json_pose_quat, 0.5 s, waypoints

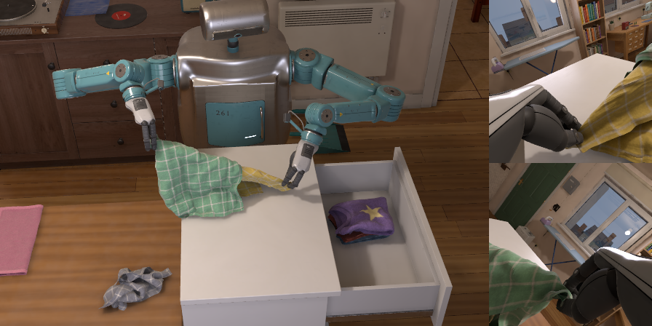R 507 -244 421, 36 10 -93, 90 24 37, 0, tips 15 33 123, 21 46 124, 4 44 124. L 508 139 264, 0 -42 -91, -100 8 -4, 0, tips 15 -39 125, 22 -51 126, 4 -49 125. Base. Camera 1986 -29 1600, -76 2 -65, 5 100 -2
{"right": {"position": [0.507, -0.244, 0.421], "rotation": [0.115, 0.599, 0.778, 0.151], "gripper": 0.000, "thumb": [0.015, 0.033, 0.123], "index": [0.021, 0.046, 0.124], "middle": [0.004, 0.044, 0.124]}, "left": {"position": [0.508, 0.139, 0.264], "rotation": [0.144, 0.658, -0.721, 0.159], "gripper": 0.000, "thumb": [0.015, -0.039, 0.125], "index": [0.022, -0.051, 0.126], "middle": [0.004, -0.049, 0.125]}, "base": [0.000, 0.000, 0.000]}

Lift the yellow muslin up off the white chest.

{"right": {"position": [0.507, -0.246, 0.422], "rotation": [0.115, 0.599, 0.778, 0.150], "thumb": [0.016, 0.038, 0.122], "index": [0.020, 0.041, 0.122], "middle": [0.004, 0.044, 0.123]}, "left": {"position": [0.508, 0.149, 0.262], "rotation": [0.148, 0.659, -0.721, 0.158], "thumb": [0.016, -0.052, 0.121], "index": [0.020, -0.043, 0.123], "middle": [0.004, -0.047, 0.124]}}
